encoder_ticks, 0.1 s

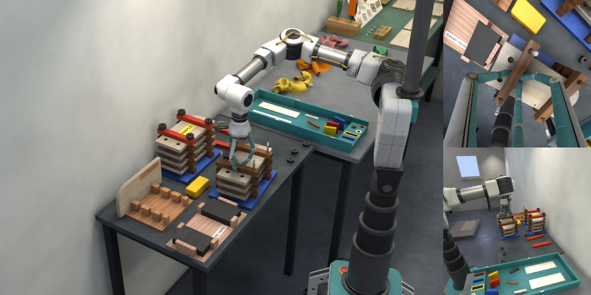R joints 100 20 -106 83 -80 76 -15, 544 25 139, 0 3 -100, -25 -97 -3, 20, tips 0 -25 200, 7 10 197, -8 10 197. Torso joints 364. Base. Camera 239 1746 1437, 17 -80 -57, -98 -21 0
3190,2275,840,2993,1140,2916,1878,20,0,-25,200,7,10,197,-8,10,197,364,0,0,2048

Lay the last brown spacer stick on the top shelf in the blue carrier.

3186,2276,843,2995,1135,2915,1880,23,0,-26,200,8,11,197,-9,11,197,364,0,0,2048
